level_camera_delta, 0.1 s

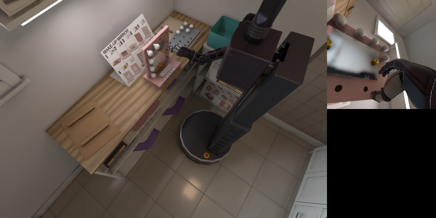R 31 804 828, -69 -8 72, -59 -51 -62, 46, tips 13 10 105, 20 68 105, 5 69 105, -8 34 55, -18 33 50. Base. Camera 1817, -3 90 43, 100 4 0

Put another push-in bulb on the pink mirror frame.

R510513534487509491501t500500500r500500501l501499500
